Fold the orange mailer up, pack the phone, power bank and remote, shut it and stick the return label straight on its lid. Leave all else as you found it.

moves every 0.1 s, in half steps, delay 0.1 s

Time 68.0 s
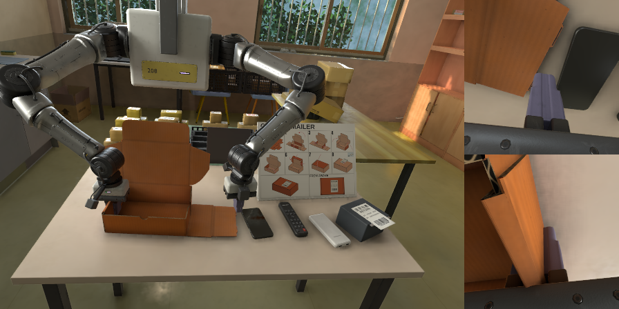C527 R420655433501600500400501497009e355563452 L522645436500600500598500521000e570549480

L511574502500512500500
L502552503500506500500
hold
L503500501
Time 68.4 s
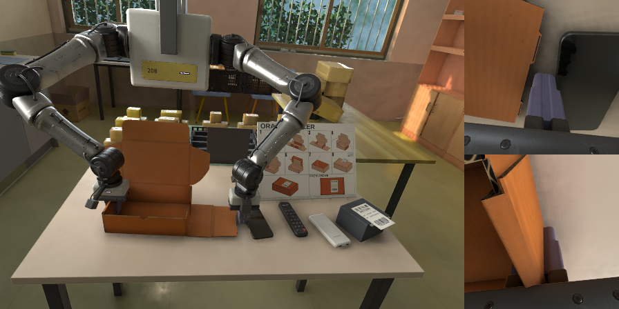C527 R420655433502600500400502497009e355563452 L524657437500600500599500511000e568555479

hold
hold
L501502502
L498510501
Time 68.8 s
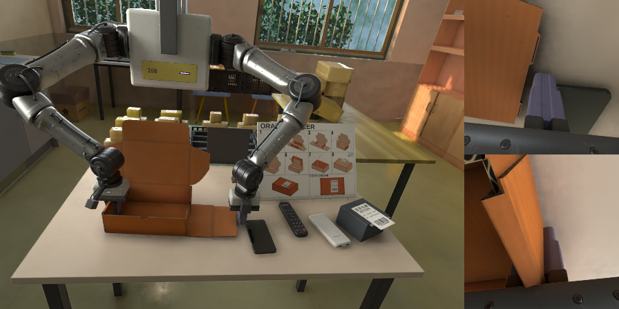C527 R420655433501600500400501497009e355563452 L525657437500600500599500511000e568555479

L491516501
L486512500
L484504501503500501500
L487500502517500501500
